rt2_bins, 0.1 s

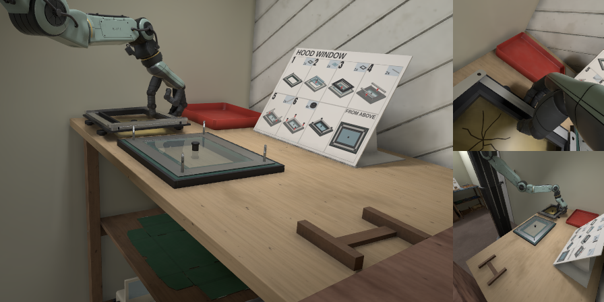R 681 377 42, -15 -1 -99, 99 3 -15, 44, tips 20 23 149, 31 87 150, 8 86 149, -13 50 68. Base. Camera 216 -880 283, 47 84 -26, 88 -48 5

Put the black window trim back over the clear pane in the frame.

0 128 128 129 128 129 128 191 128 128 128 128 128 128 128 128 129 128 129 128 128 128 128
